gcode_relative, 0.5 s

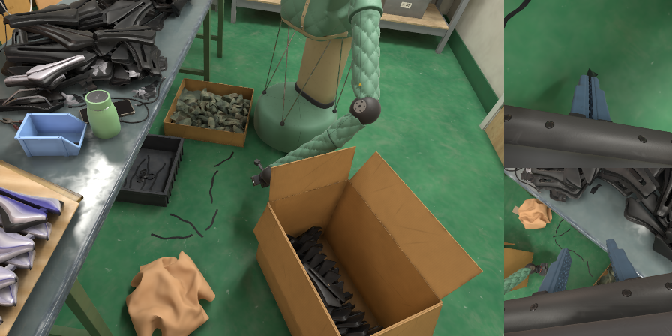R 599 -141 1038, 60 5 -80, 8 -100 0, 50. L 586 319 147, -13 -54 -83, -97 23 0, 2. Camera 1424 1138 1506, -47 -49 -73, -78 61 9

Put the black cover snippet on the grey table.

T1 G91 G1 X0.0 Y0.1 Z0.0
T2 G91 G1 X13.2 Y-54.7 Z103.8 A3.2 B-0.2 C7.2 S0.1
